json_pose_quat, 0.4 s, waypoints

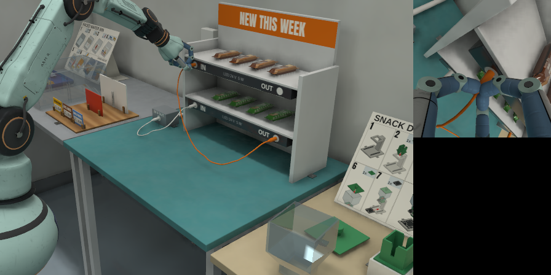R 699 178 296, 72 -6 -69, 27 -89 37, 1, tips 0 -11 132, 4 2 129, -9 6 133. Base. Camera -321 -1084 726, 60 69 -41, 75 -66 1
{"arm": {"position": [0.699, 0.178, 0.296], "rotation": [0.120, 0.897, 0.203, 0.375], "gripper": 0.001, "thumb": [0.000, -0.011, 0.132], "index": [0.004, 0.002, 0.129], "middle": [-0.009, 0.006, 0.133]}, "base": [0.000, 0.000, 0.000]}

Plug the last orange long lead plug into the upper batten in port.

{"arm": {"position": [0.696, 0.178, 0.295], "rotation": [0.120, 0.896, 0.202, 0.377], "gripper": 0.000, "thumb": [0.000, -0.001, 0.126], "index": [-0.003, -0.002, 0.123], "middle": [0.005, -0.003, 0.122]}, "base": [0.001, 0.000, 0.000]}
